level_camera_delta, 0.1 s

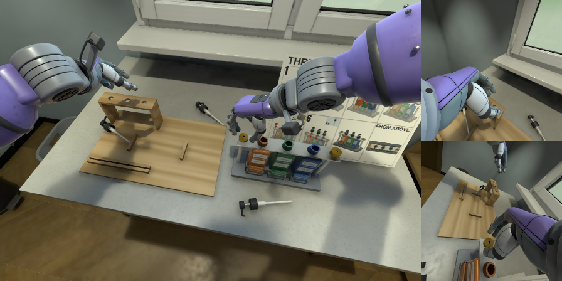R 88 404 311, 0 100 -1, -80 1 60, 33, tips 15 23 124, 23 71 125, 7 71 126, -10 40 66. L -220 329 427, 46 78 42, 67 0 -74, 34, tips 15 -22 125, 24 -71 125, 7 -71 125, -10 -40 66. Base. Head 3 54. Camera 573, 0 81 58, 100 0 0

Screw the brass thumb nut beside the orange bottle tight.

R501500501500490500500t500500500i500500500m500500500r500500500 L500500500500500500501t500500500i500500500r500500500 B500500500 E500499
